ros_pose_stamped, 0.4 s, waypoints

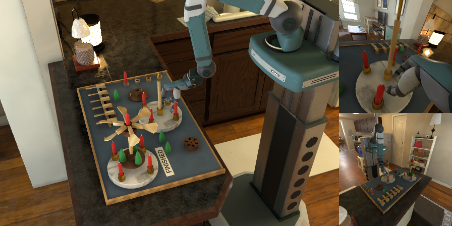R 459 -161 976, 42 25 -87, 51 -86 0, 16, tips 16 22 125, 16 64 124, 6 43 74. Base. Camera 955 994 2008, -31 -70 -65, -91 41 -1
pose: {position: {x: 0.4588, y: -0.1605, z: 0.9758}, orientation: {x: -0.933, y: -0.257, z: -0.242, w: 0.065}}
gripper: {position: 0.0160}
thumb: {thumb_x: 0.0155, thumb_y: 0.0223, thumb_z: 0.1247}
index: {index_x: 0.0161, index_y: 0.0636, index_z: 0.1238}
middle: {middle_x: 0.0062, middle_y: 0.0430, middle_z: 0.0738}
base: {forward: 0.0000, left: 0.0000, turn_left: 0.000}

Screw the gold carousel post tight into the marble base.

pose: {position: {x: 0.4938, y: -0.1560, z: 0.9765}, orientation: {x: -0.927, y: -0.278, z: -0.240, w: 0.071}}
gripper: {position: 0.0206}
thumb: {thumb_x: 0.0154, thumb_y: 0.0224, thumb_z: 0.1247}
index: {index_x: 0.0155, index_y: 0.0734, index_z: 0.1259}
middle: {middle_x: 0.0061, middle_y: 0.0439, middle_z: 0.0741}
base: {forward: 0.0001, left: 0.0000, turn_left: 0.000}
